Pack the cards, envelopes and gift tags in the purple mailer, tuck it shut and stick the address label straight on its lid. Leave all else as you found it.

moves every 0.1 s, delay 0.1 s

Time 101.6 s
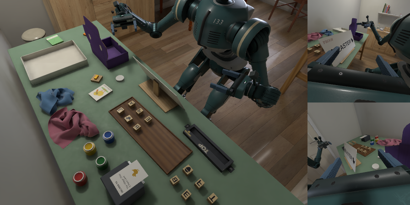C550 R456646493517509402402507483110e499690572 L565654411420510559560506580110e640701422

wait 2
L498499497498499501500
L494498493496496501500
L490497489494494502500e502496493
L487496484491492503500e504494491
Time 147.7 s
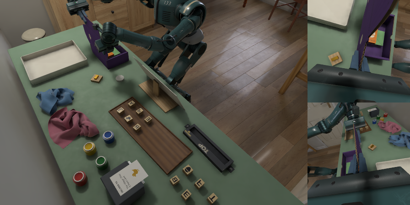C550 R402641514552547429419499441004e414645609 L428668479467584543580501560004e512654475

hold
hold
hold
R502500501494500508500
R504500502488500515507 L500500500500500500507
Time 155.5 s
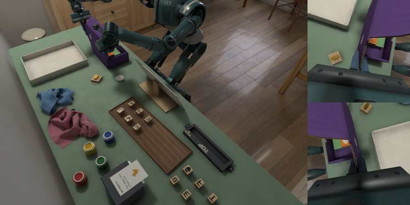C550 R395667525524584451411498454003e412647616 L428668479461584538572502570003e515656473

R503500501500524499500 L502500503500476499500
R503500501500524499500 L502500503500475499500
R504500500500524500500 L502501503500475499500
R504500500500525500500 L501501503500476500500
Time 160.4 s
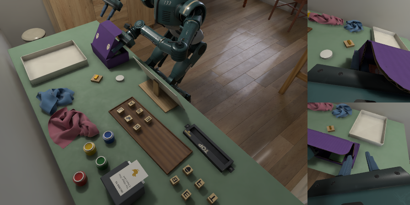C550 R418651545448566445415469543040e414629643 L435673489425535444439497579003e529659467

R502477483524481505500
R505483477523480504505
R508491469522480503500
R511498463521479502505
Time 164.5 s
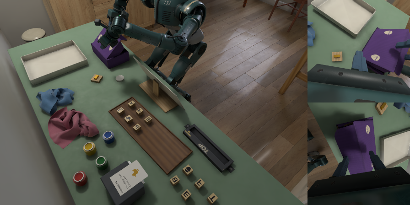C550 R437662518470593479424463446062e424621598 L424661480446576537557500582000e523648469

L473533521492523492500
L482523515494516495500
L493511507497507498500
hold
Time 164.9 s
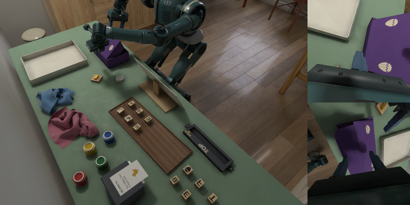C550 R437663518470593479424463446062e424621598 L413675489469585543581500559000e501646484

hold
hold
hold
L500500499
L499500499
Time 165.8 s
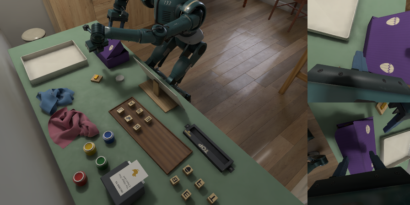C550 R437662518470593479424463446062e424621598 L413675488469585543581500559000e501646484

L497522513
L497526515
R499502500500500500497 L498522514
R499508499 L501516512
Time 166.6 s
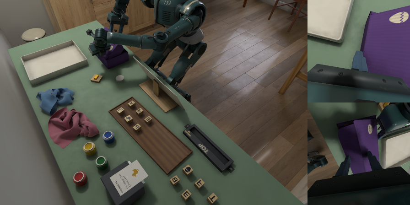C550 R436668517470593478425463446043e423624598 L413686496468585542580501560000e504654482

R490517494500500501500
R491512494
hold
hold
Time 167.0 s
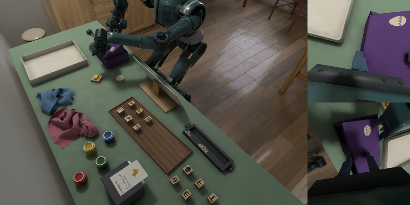C550 R434673515470593479425463445041e423626597 L413686496468585542580501560000e504654481

R498501499
hold
R501505501
R504509504499500500508
R506511505
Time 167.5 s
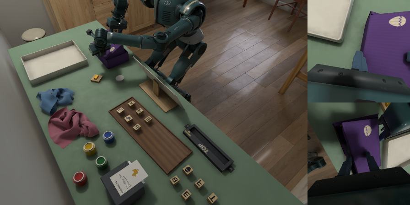C550 R435674516470593478425463445047e422626597 L413686496468585542580501560000e504654481

R506509504500500500515
R506508504
R505507503500500500510
R505509504
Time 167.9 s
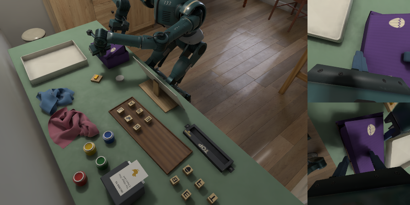C550 R437677518469592478425462446069e422627598 L413686496468585542580500559000e504654481

R504512503 L501497499
R504514503 L505481489
R504516503 L509463479
R503516502 L512453474
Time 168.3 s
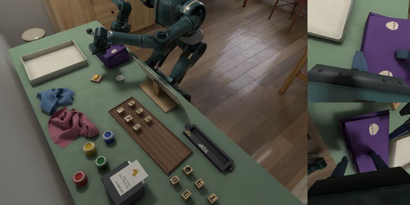C550 R438682519469592478425462446069e421629598 L415679492468585543581500559000e504650481

R502514501 L513454474500499500500
R501509501 L515458475501497501500
L519463476502493502517
L526471478503486504500
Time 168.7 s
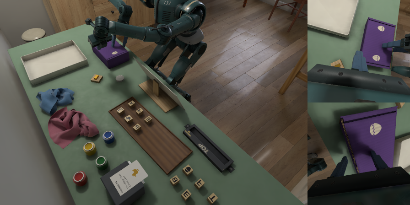C550 R438686519469592477425462446069e421631598 L422661482465584542577501563002e509641478

L532478480504480506529
L536483481505477508500
L538485482506476509526
L539486482506475509500
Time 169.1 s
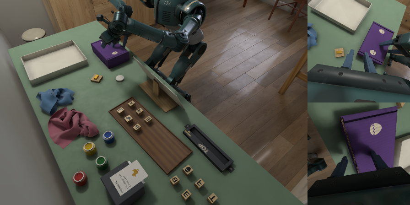C550 R438686519469592478425462446069e421631598 L434653475447577534557503582034e526644467

L539486482506475508522e563505486
L539485482506475508500
L537486483505477508500
L523493489503485505500
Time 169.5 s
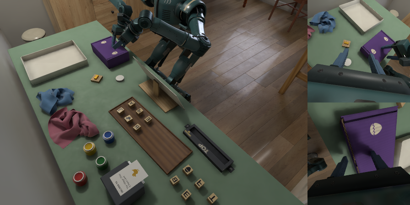C550 R438686519469593478425462446069e421630597 L451647467428567516523501597060e553647461

L508497496
L500500500501500500500
hold
hold
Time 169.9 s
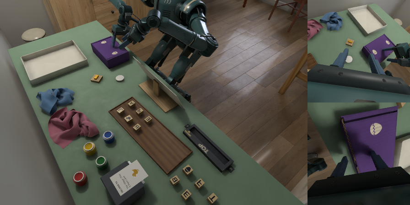C550 R438686519469593478425462446069e421630597 L455645465424564511515500599060e562648461

R498481501500501499500 L514499481494501498496
R495462503499501498500 L529498462489501496493
R486459509496502496500 L538496453487501495500
R476470517493504493500 L536497454487501495496
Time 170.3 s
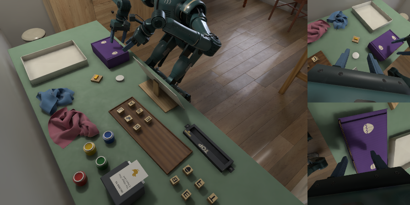C550 R437676520471593477424463447069e421627599 L463645455427568505516509598053e566647462

R467479523490505490500 L535497454486501494500
R464482526488505489497 L536497454486501494497
R462484527488506489500 L537496453487501495500
R462483527489506489500 L537496453487501495496
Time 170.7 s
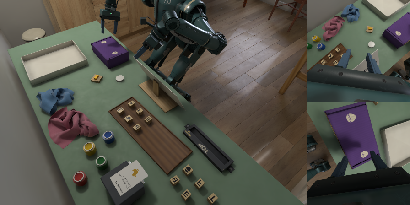C550 R423667530482592465416467458066e414628618 L479644436432573493519527594046e573646463

R462483526489505489500 L536497453487501495500
R462483526488506489500 L536497454486500495497
R462484527488506489500 L536496454486500495500
R462483527488506490497 L536495454486501495496
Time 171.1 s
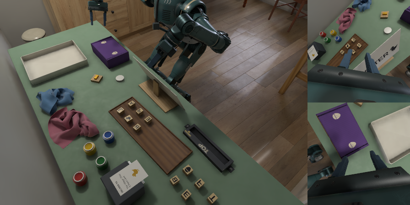C550 R405659542495586448407477471066e412636641 L497642415438575477523545586039e578645464

R461483527489506490500e505508530 L536496453487501495500
R461482526489506489500e506505526 L536497453487501495497
R461482526488505489500 L535499454486501495500
R461482527488505489497 L533503456486500495500
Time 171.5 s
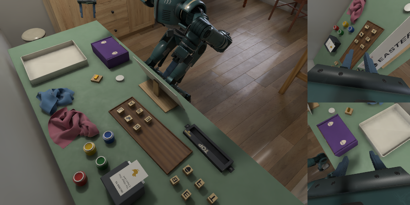C550 R389651553503576435402488482063e414639653 L512640395443574464528558576032e579644465

R461482527488506489500 L531510459486500494500e506499502
R464483525489506490500 L530518462486501494500e510503503
R477490516493503494500 L528526465486501495500e515508505
R491497506498501498500 L525535467486501495497e518509507
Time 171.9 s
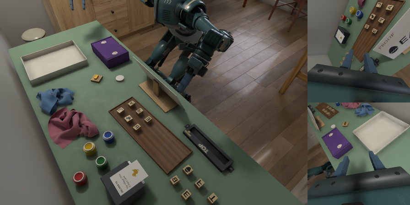C550 R374645563508564424401500489060e415641656 L525647379449570451535569563032e582645466

L523540470487501495497
L521540474488501496500
L513526484492500498500
L505509494
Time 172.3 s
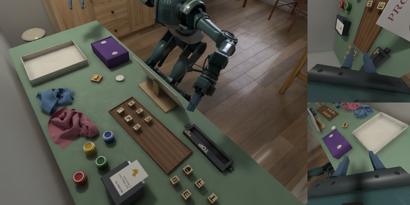C550 R374645563508564424401500490060e415641656 L533662369453565441540576552029e587647468

L500500500
R500500500
hold
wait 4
B501503498
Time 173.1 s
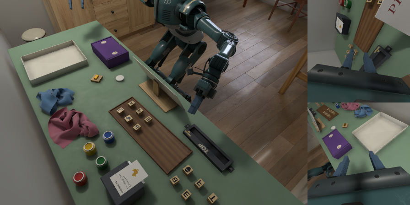C550 R374644563508565424401500490060e415641656 L534662369453564440539577551029e589648468

B502508494
B503513490
B504518487
B505523483
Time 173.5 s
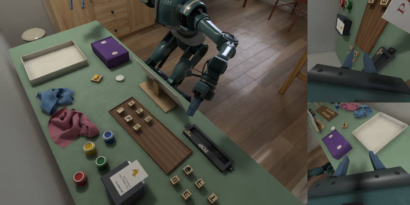C550 R376644563506564424400500492060e419641654 L530662364451564441541577550029e587648462

B506528480
B506531477
B507534475
B508536473
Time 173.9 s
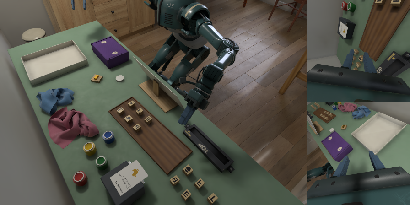C550 R379644561501564424400500499060e428641650 L520662353447564444544577547029e584648447

B508537473
B508537472
B508537473
B508536474
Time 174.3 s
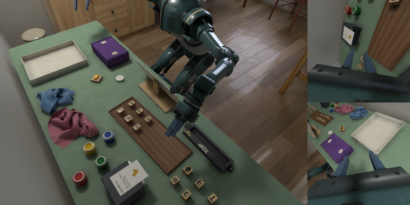C550 R384644559495564424400500507060e439641643 L507662340443564449548577543029e578648429

B507533475
B506530477
B506527480
B505523484
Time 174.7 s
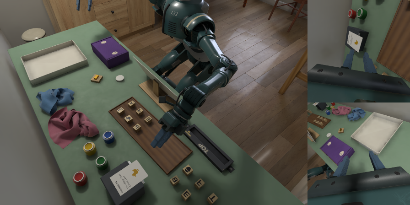C550 R387645557490565424401500513060e447641639 L497662331440564452550577540029e574648417

B504517487
B502512491
B501507495
hold
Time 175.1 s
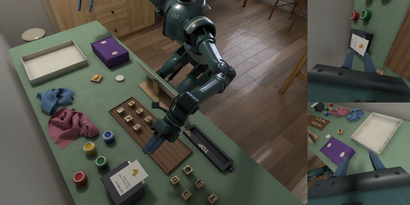C550 R388645555487565425401500516060e452641634 L491663326438564455551577539029e570648407

hold
hold
hold
hold
Re499504498 L497517494e494509499
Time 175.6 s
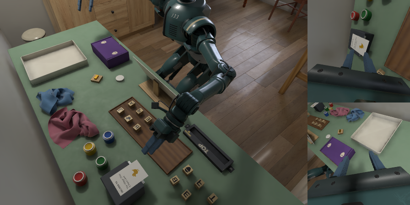C550 R388644555487565425401500516060e452641634 L491662326438564454551577539029e570648407

L494533488
L489538484500499500500
L485528485
L484522488
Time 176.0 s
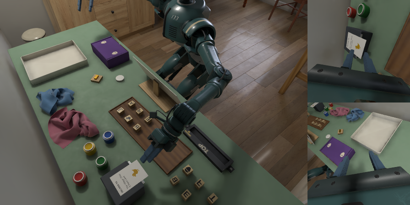C550 R388644555488565425401500516060e452642634 L488673321439564454551577539029e566652407

L486516490500500500486
L491505493
L495496496500500500477
L494493495
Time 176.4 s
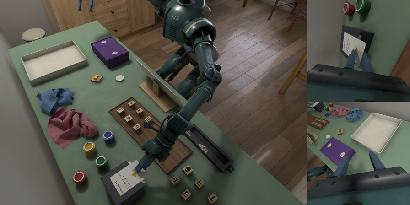C550 R389644555487564425401500516060e452642634 L483679317439564454551577539011e555653406

L496495497
L498499499
hold
hold
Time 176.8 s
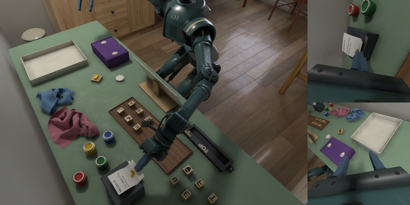C550 R388644555487564425401500516060e452642634 L481676316438563454550578539000e553652406

L499496499
L499486499
L499475500500500499500
L501470501
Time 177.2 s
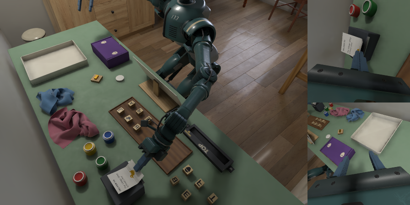C550 R388645555488565425401500516060e452642634 L481672316438564454551577539000e550649406

L502467503
L502465508
L499469520
L495477532
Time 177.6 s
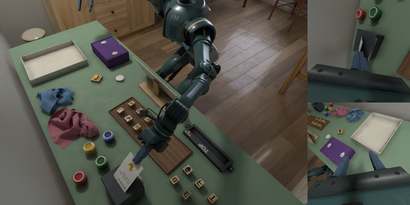C550 R388644555487565425401500516060e452642634 L482658318439564454551577539000e552645406

L491485543
L488490550
L486492554500500501500
L486492555
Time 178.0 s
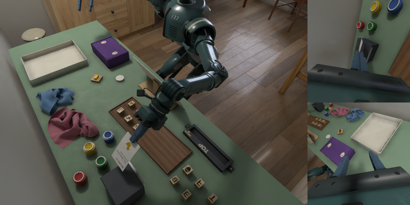C550 R388644555488565425401500516060e452642634 L478652334439564453551577539000e562647406

L486492555500501501500
L486492554
L486492554
L486491554
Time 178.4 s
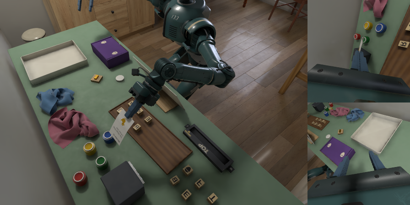C550 R388645555488565425401500516060e452642634 L471648359438563453550578538000e569648407

L486491554500501500500
L486491554
L486491553500500501500e486495499
L486491553e483493499
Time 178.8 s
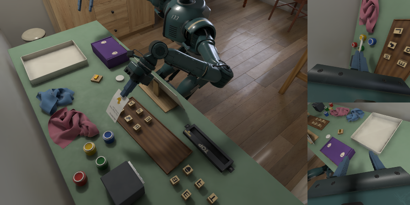C550 R388644555488565425401500516060e452642634 L465644382437562453550578537000e564646406

L487491553e477491500
L487492553499500500500
L487494553
L487496553
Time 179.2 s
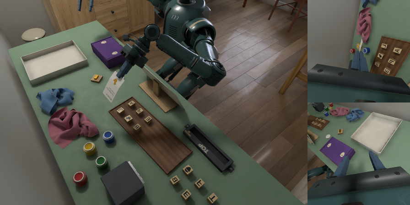C550 R388645555488565425401500516060e452642634 L460640401437561452549579537000e557644406

L486499553
L486503553500501501500
L487507553
L487510553
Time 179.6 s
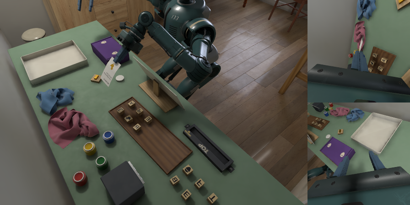C550 R388644555487565425401500516060e452642634 L453640426436560452548580536000e538640409

L486511553499500500500
L487512553e460486519
L487512553e466475522
L487511553500500501500e469468526
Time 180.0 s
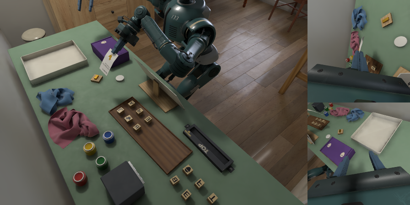C550 R388644555487565425401500516060e452642634 L447645449436560452548580536000e521634417

L487512552e470466531
L487511552e472464536
L487511552e472469541
L487511553500501501500e473473545
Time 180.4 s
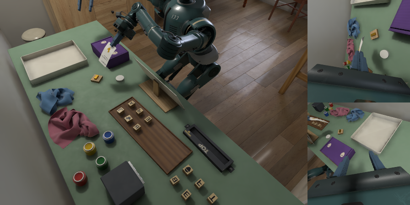C550 R388644555487565425401500516060e452642634 L442649468435559452547581535000e511623428

L487512553e471484546
L488511553e474486549
L487512552500500500500e477489552
L487511552499500501500e478495552
